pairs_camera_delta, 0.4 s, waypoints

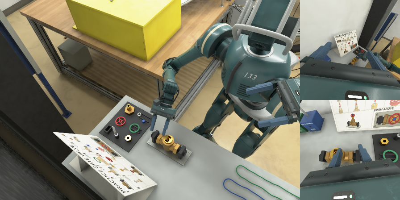R 38 144 1098, -27 96 8, -90 -28 33, 50. L 312 19 679, -94 23 27, -1 -77 63, 110. Base. Camera 1077, -10 -60 -79

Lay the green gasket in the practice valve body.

R: position x=-118 y=-28 z=+115 rotation rx=+9.9 ry=+9.4 rz=+4.9 grip=+21 | L: position x=+0 y=+0 z=+0 | base forward=+0 left=+0 turn_left=+0.0
